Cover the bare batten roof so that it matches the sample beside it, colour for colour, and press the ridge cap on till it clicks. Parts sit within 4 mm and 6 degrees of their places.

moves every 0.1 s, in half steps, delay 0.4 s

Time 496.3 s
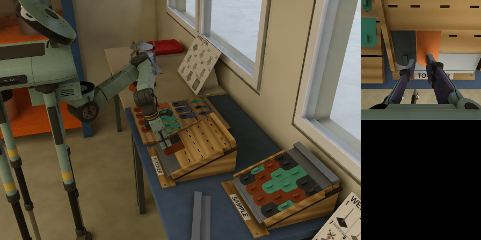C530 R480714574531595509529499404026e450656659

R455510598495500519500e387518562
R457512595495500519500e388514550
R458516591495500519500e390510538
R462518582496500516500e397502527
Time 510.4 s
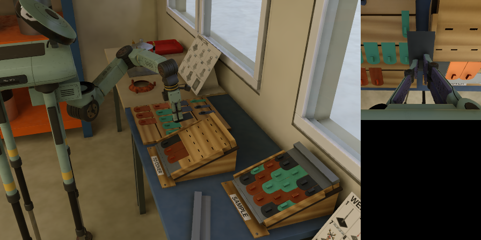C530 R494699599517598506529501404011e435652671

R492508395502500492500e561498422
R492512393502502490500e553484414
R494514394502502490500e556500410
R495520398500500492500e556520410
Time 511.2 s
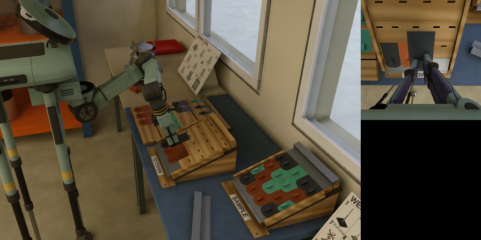C530 R489702553530595510529501404011e462652637

R511538486498500500500e511520488
R509530498
R506516501
hold
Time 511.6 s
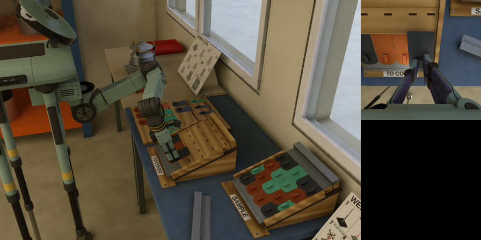C530 R490711540533594511528501404011e468656624

R500502500
hold
R500500500
hold
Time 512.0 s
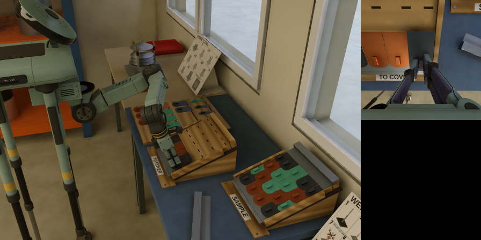C530 R492715540533594510529500404011e468658624

hold
R502504500
R504508501
R506512501
R506514501
R503512503
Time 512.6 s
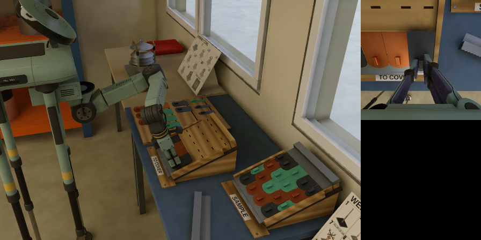C530 R492715539533594510529500404011e468658624

R503510503
R502506500
hold
hold
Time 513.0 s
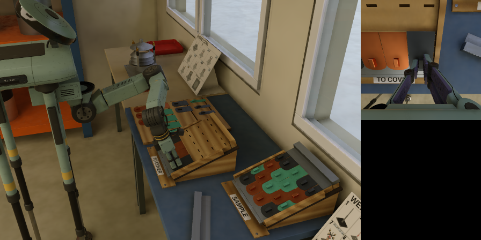C530 R493718540532594510529500404011e469659624

hold
R500500500500500500515
hold
hold
hold
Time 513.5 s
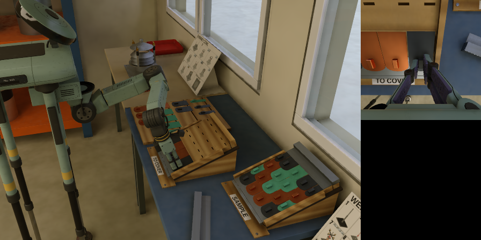C530 R493719540533594510529500404011e469660624

hold
hold
R498492500
R494480499
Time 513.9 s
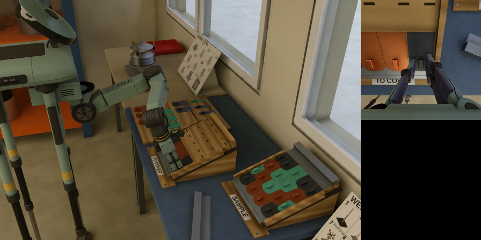C530 R493719540533594510529500404026e469660624

R494468509
R498456528
R504450552500500502500
R511452575499500506500
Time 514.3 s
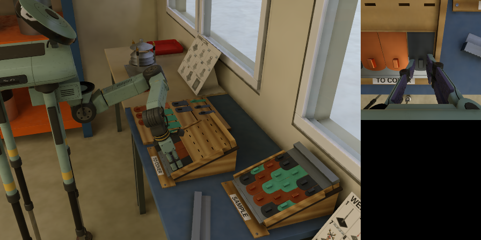C530 R493718540533594510529500404026e469659624

R518454588498500510500
R521458593497500512500
R523464594497500512500e467512572
R523470594497500512500e469518565
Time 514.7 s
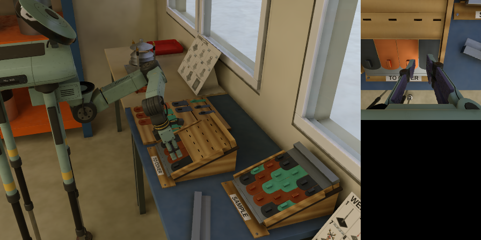C530 R493708548532594509528500404026e466655630

R523476596497500512500
R525480596498500510500
R526484599500500510500
R526488600499502512500
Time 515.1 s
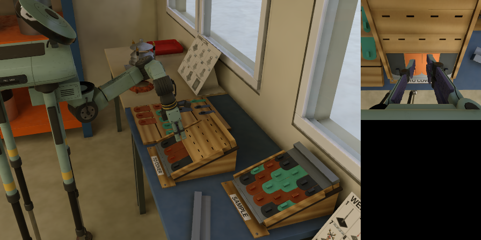C530 R498699571523597506528499404026e456657651

R524496598497502512500e457494541
R526506599498500510500e458494538
R526516599498500510500e468510534
R525530594497500512500e477520528
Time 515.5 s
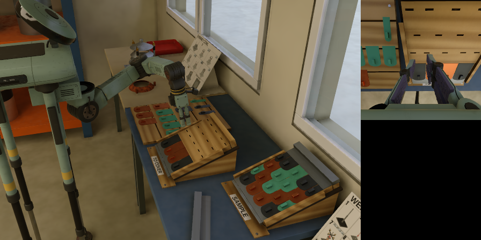C530 R504695593515599504527500404026e449660663

R523546585498500510500e474504523
R519560570498500508500e481508518
R514566553499500506500e492526517
R510570535499500504500e499536514
